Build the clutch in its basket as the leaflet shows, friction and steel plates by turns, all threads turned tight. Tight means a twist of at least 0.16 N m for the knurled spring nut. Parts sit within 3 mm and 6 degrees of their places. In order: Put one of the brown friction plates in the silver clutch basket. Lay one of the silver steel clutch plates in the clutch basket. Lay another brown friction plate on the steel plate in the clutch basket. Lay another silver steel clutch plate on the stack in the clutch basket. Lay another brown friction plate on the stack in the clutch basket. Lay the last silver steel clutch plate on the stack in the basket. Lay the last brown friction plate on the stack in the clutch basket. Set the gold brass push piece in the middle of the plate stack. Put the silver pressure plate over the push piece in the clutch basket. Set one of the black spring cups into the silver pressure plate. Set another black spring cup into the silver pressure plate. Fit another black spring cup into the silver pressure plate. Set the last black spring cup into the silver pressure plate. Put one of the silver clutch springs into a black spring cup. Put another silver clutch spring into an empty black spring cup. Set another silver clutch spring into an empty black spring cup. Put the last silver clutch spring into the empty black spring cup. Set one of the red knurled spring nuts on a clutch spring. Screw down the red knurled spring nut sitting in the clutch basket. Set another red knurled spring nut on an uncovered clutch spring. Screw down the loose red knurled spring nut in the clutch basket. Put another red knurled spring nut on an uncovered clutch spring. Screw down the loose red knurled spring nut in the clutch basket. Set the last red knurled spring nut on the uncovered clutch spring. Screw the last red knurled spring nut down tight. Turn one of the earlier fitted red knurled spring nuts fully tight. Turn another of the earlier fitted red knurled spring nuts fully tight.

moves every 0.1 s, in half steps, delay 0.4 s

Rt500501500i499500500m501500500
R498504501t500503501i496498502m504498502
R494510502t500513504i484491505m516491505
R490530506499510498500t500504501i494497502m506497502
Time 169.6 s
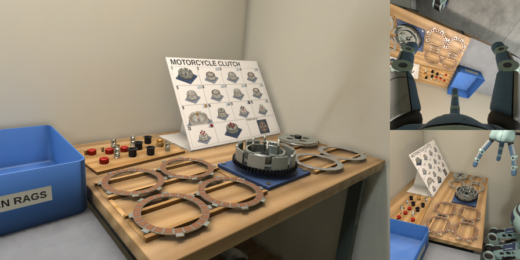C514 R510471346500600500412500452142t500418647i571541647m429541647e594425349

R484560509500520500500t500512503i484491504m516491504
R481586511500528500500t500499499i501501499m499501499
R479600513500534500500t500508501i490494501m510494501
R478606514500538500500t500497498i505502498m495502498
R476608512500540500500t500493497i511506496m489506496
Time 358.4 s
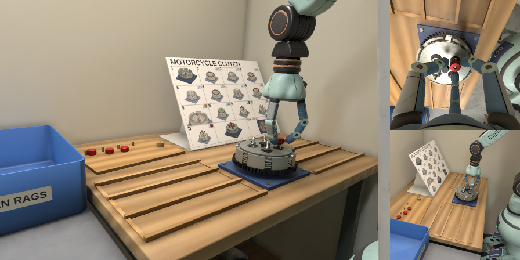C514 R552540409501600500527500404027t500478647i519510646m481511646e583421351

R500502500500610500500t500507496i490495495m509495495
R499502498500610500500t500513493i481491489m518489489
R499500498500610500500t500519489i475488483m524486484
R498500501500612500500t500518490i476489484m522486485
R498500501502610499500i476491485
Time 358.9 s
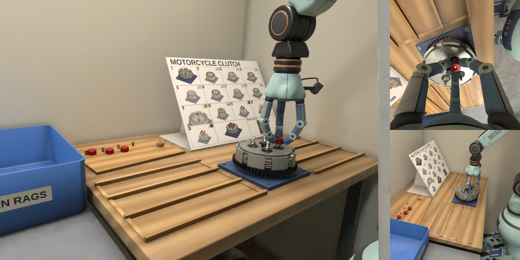C514 R552540409500600500460500408019t500484647i516508647m485509647e583421351

R498498501502612499500
R498498501500610500500
R498498501500612500500
R498498501500612500500
R498498501500612500500
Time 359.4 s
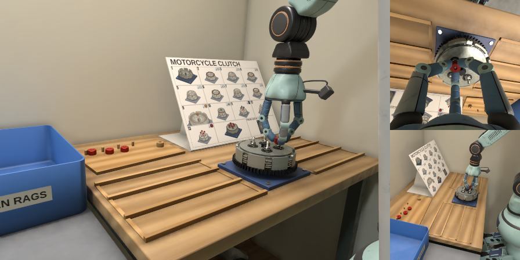C514 R552540409501600500401501487015t500485646i515506646m487508646e583421351

R500498503502610499500
R500498503502610499500i476492485
R500498503501610502500
R500498503501612502500
R500498503500612500500
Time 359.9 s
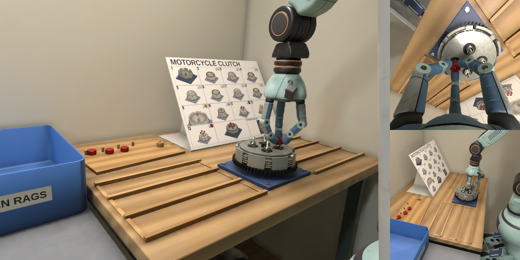C514 R552540408500600500439501579015t500485646i514506646m487508646e583421351

R500498503500610500500
R501498502502610499500i476493486
R501498502502610499500
R501498502500612500500
R501498502500612500500
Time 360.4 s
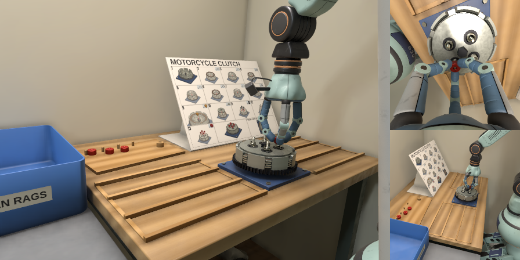C514 R552540408500600500527500596014t500485646i514506645m486508646e583421351

R501498502500610500500
R501498502502610499500
R502498499502612499500
R502498499500610500500
R502498499500604500500
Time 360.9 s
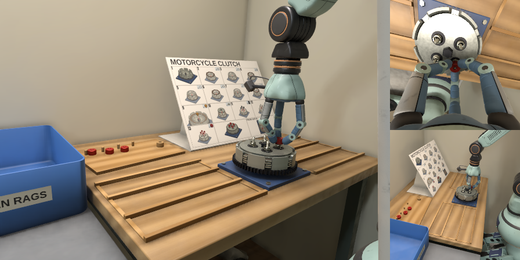C514 R552540409500600500597500526014t500485646i513507645m486508646e582421351

R500498500500564500500
R499498498500524500500
Rt500514493i480493489m521489488
Rt500512494i482495491m518491490
Rt500510495i485495493m515492492
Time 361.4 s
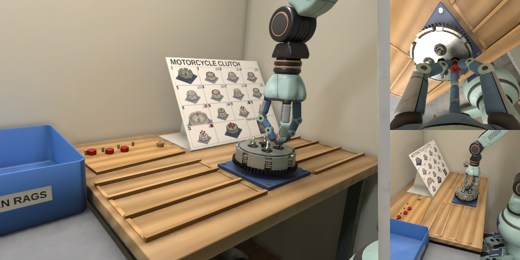C514 R552540409500600500569500428014t500486646i513507645m485508646e583421351

R500498500500494500500t500503499i495498498m505497498
R500498500500480500500t500499500i501500500m499500500
R499496498500442500500t500497500i502501500m498501500
R499494498500402500500t500497499i502501499m498502499
R500496500500384500500
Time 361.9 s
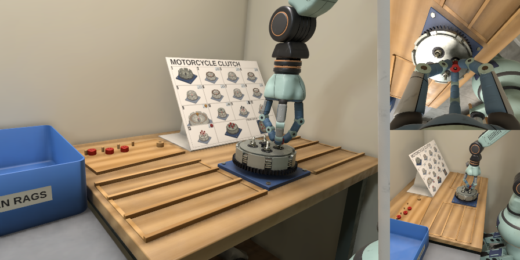C514 R552540409500600500567500426016t500485646i514508646m485508646e583421351

R500500500500382500500
R500500500500382500500
R500500500500380500500t500499501i501501501m500500501
R500500500498380501500t500498501i502501501
R500500500498380501500t500498501m500500501
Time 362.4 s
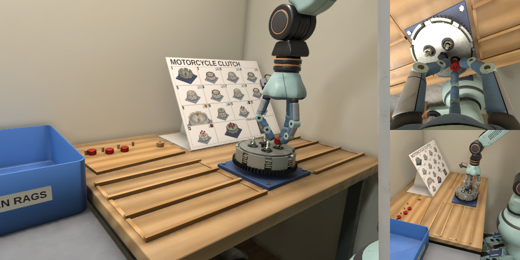C514 R552539409500600500600500500022t500482645i516509645m482510646e583421350

R500500500500380500500
R500500500500380500500
R500500500500380500500t500499500
R500500500500380500500
R500500500500380500500
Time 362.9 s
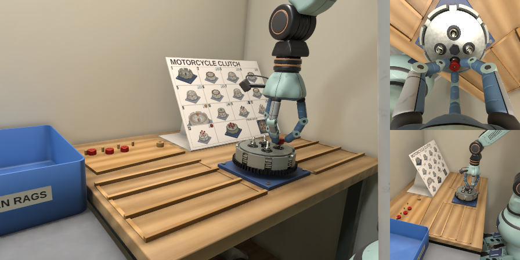C514 R552539409500600500544500590025t500480646i517510646m482510647e583421350

R500500500498380501500
R500500500498380501500
R500500500500380500500
R500500500502382499500
R500500500500380500500
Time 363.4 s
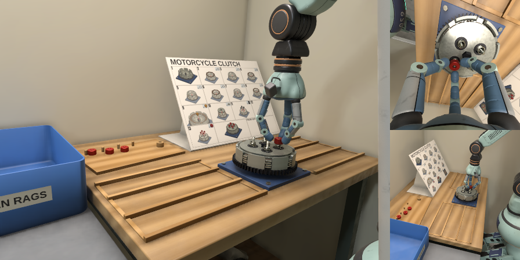C514 R552539409500600500439500580025t500479646i518510646m482510647e583421350

R500500500500380500500
R500500500500382500500
R500500500500380500500
R500500500500380500500
R500500500500380500500
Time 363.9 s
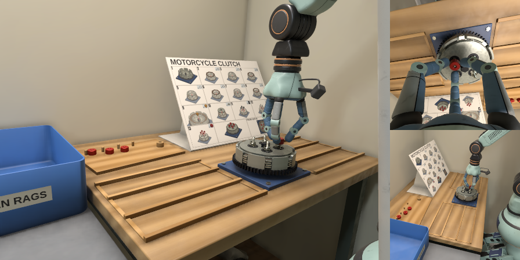C514 R552539409500600500402500481025t500479646i518510646m482510647e583421350

R500500500500380500500
R500504500500380500500
R500506500500390500500
R500504500500432500500
R500500500500476500500
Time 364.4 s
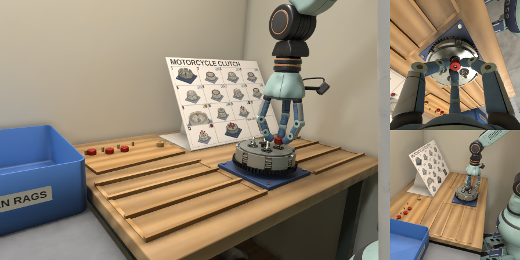C514 R552539409500600500474500403025t500479646i518510646m482510647e583421350

R500500500500496500500
hold
Rt500504500i496498500m505497500
R500500500500506500500
R500500500500516500500t500504500i496498500m505497499
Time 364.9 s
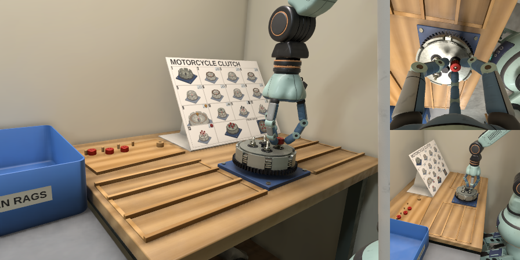C514 R552540409500600500527500404025t500479646i518510646m482510647e583421351

R500500500500540500500t500504500i499500500m501500499
R500500500500564500500t500505500i500501500
R500500500500576500500t500504498i493497497m507496497
R500500500500578500500t500510494i483491491m516490491
R502500499500576500500t500515491i476487485m522486486
R500500500500576500500t500513493i479490488m518488489
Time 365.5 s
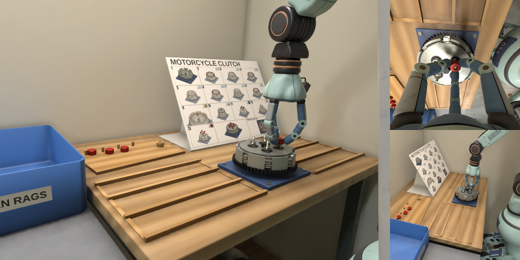C514 R552540409500600500512500401019t500483647i516509647m485509647e583421351

R500498500500578500500t500511494i481492490m517490490
R500498500500578500500t500512494i480492489m518489489
R500498500500576500500t500514492i478491487m520488487
R500498500500578500500t500515492i477491486m521488487
R498498501500578497500t500516491i476490485m522487485
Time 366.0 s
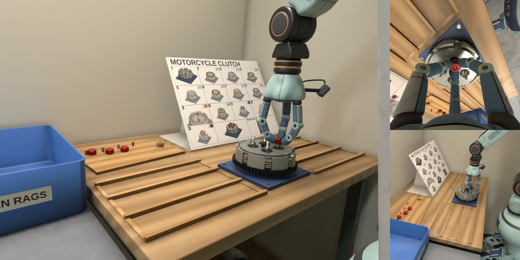C514 R552540409500600500438500421015t500485646i515507646m487508646e583421351

R498498501499578498500t500517491i475490484m523486485
R498498501500576500500
R500498500501578502500
R498498501500576500500
R498498501500578500500
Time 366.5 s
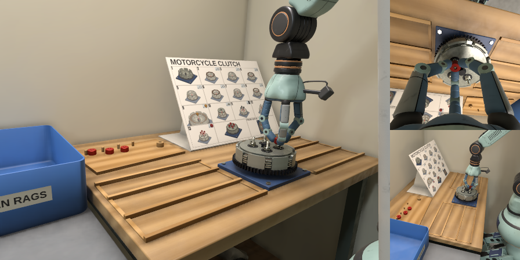C514 R552540409501600500402501482015t500485646i515507646m487507646e582421351

R498498501500578500500
R498498501500578500500
R498498501500578500500
R498498501502578499500
R498498501500578500500
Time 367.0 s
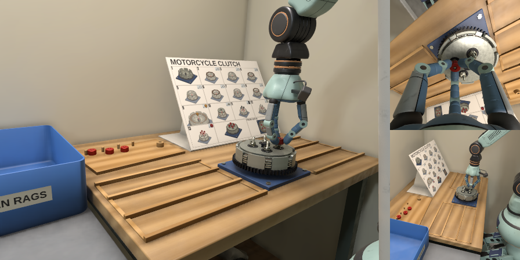C514 R552540409500600500414500551015t500485646i514507646m487507646e583421351

R498498501500576500500
R501498502500578500500i475491485
R501498502500578500500
R498498501500578500500
R498498501500578500500
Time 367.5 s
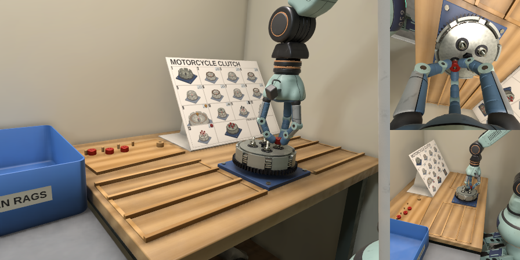C514 R552540409500600500470500595015t500485646i514506646m487507646e582421351

R500498500500578500500
R500498500502578499500
R501498502502578499500i474492484
R501498502501576502500
R498498501501578502500
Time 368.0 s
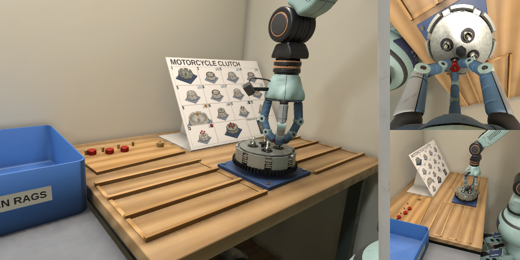C514 R552540409500600500540500592015t500485646i514506646m487507646e582421351

R500498500500578500500
R500498500500578500500
R500498500500578500500
R501498502500578500500i473493484m522483484
R500500503500574500500
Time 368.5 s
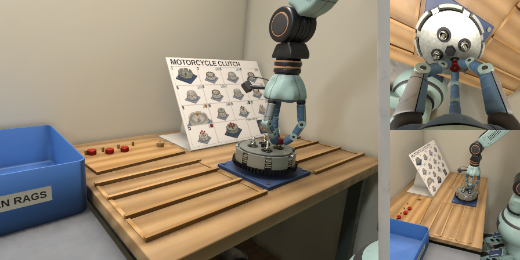C514 R552540409500600500591500542015t500485646i514507646m487508646e583421351

R500500503502558499500m519481485
R500498503502538499500
R500500503500528500500
R500500503500526500500
R500498503500526500500i476490485m519480485
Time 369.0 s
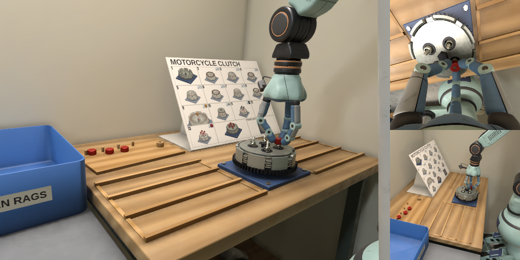C514 R552540409500600500597500474014t500485646i513508646m489510646e583421351

R500498503500526500500
R500500503500526500500
R500500503500526500500
R500498503500526500500t500517490m518479484
R500500503500526500500
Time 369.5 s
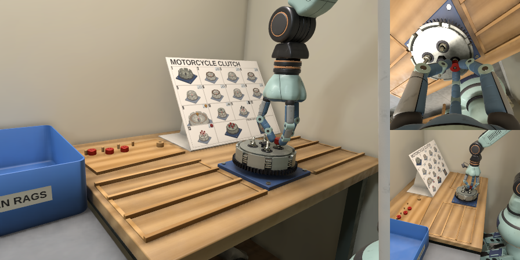C514 R552540408500600500587500450015t500485646i513509646m489510646e582421351

R500500503502526499500
R500498503502524499500
R500500500500498500500m518478484
hold
R500500500500496500500
